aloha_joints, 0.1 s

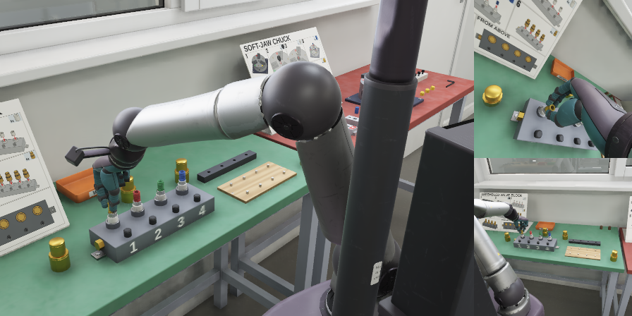R joints -88 28 -60 99 8 32 29, 487 307 98, 2 1 -100, 100 8 2, 8, tips 14 34 124, 23 55 125, 6 58 125, -10 41 60, -21 40 54. Torso joints 468. Base. Camera -397 541 644, 77 -47 -44, -51 -86 2
[-1.530, 0.488, -1.044, 1.728, 0.135, 0.564, 0.501, 0.08, 0.014, 0.034, 0.124, 0.023, 0.055, 0.125, 0.006, 0.058, 0.125, -0.010, 0.041, 0.060, -0.021, 0.040, 0.054, 0.468, 0.000, 0.000, 0.000]

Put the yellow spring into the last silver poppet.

[-1.530, 0.488, -1.044, 1.729, 0.135, 0.563, 0.500, 0.00, 0.015, 0.038, 0.123, 0.023, 0.054, 0.125, 0.006, 0.055, 0.124, -0.010, 0.041, 0.060, -0.021, 0.040, 0.054, 0.468, 0.000, 0.000, 0.000]
